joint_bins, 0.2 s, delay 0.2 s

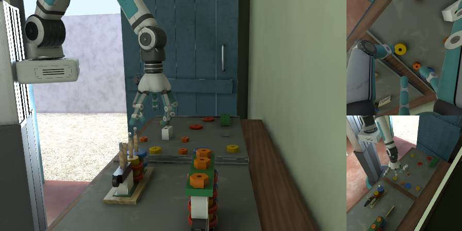R joints 44 34 113 0 33 -16, 405 -339 123, 0 -1 -100, 88 -47 0, 66, tips 0 -41 146, 112 -36 130, 24 34 146, -24 33 146, -112 -36 130. Torso joints 771. Base. Camera 213 -1340 358, 24 95 -22, 97 -25 -3

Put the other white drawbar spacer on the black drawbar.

108 130 131 125 123 154 107 128 128 128 128 128 128 128 128 128 128 128 128 128 128 128 128 128 128 128
